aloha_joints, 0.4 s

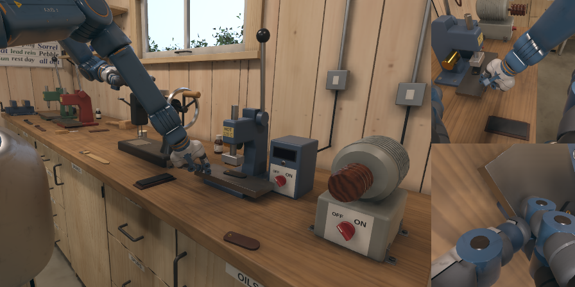R joints -38 80 -48 98 144 21 -79, 597 -96 55, 58 0 -81, 68 -55 48, 0, tips 0 11 106, 12 24 124, -14 24 124. L joints 15 35 -5 106 68 71 -52, 496 113 330, 21 -96 -20, -97 -22 3, 115, tips 0 72 116, 15 -71 117, -15 -71 117. Torso joints 334. Camera 46 -692 339, 71 67 -23, 69 -72 3
[0.260, 0.613, -0.084, 1.845, 1.188, 1.240, -0.906, 1.00, 0.000, 0.072, 0.116, 0.015, -0.071, 0.117, -0.015, -0.071, 0.117, -0.670, 1.401, -0.837, 1.715, 2.519, 0.358, -1.381, 0.00, 0.000, 0.011, 0.106, 0.012, 0.024, 0.124, -0.014, 0.024, 0.124, 0.334]

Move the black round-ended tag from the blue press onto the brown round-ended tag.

[0.260, 0.613, -0.084, 1.845, 1.188, 1.240, -0.905, 1.00, 0.000, 0.072, 0.116, 0.015, -0.071, 0.117, -0.015, -0.071, 0.117, -0.659, 1.321, -0.828, 1.784, 2.541, 0.374, -1.326, 0.00, 0.000, 0.011, 0.105, 0.012, 0.024, 0.124, -0.017, 0.022, 0.124, 0.335]
